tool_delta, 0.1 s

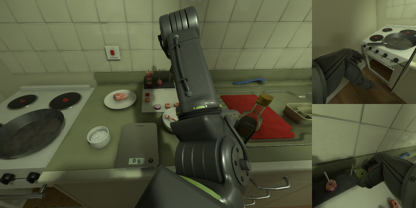R 113 346 754, -28 92 29, 72 0 70, 19, tips 12 16 104, 12 59 105, 5 37 54, -8 34 49, -18 34 44. L -501 286 -119, 17 88 44, 93 0 -37, 72, tips 13 3 104, 18 -82 105, 4 -82 105, -11 -82 102, -23 -83 89. Base. Head -58 40. Camera 497, 0 64 77, 100 0 0

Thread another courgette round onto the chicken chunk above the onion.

R556479504500500500485t500513497i501488497m500501499r500501499l500500500 L500500500500500500500i500500500m500499500l500500500 B500500500 E500500
